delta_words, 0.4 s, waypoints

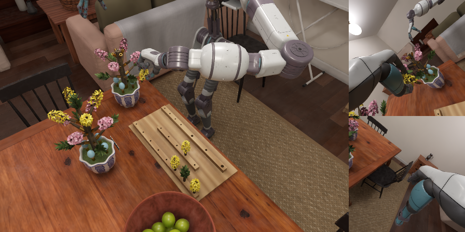R -495 753 1497, 0 100 0, -75 0 -66, 119, tips 21 -14 152, 30 130 154, 6 130 155. L -144 741 903, -43 90 12, 63 39 -67, 20, tips 22 -29 153, 23 -84 155, 9 -55 83. Base. Camera 1866, -1 76 65, 100 1 0

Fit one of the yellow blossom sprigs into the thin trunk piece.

R up 1 tipaway 0 L left 61 up 83 away 63 tipaway 9 cw 4 tipleft 8 close 15t500496500i501504499m500500500 B500500500
